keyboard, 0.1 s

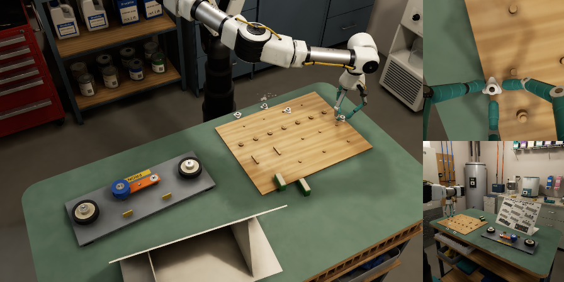R 461 1038 1094, 0 100 0, -96 0 29, 28, tips 0 -20 200, 18 10 200, -18 10 200. Base. Camera 1066, -2 73 68, 100 2 0

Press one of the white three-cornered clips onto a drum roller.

-
